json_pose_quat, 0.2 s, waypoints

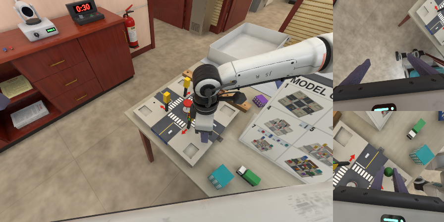R 362 -184 878, -7 -19 -98, -93 38 0, 28. L 341 334 1163, 0 0 -100, 0 -100 0, 128. Base. Camera 144 -10 1347, 60 -8 -80, -13 -99 0
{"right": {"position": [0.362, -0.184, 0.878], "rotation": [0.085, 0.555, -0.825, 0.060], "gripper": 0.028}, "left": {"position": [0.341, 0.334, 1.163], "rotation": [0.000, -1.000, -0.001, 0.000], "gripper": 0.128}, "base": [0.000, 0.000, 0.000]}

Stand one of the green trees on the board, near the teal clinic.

{"right": {"position": [0.363, -0.184, 0.877], "gripper": 0.000}}
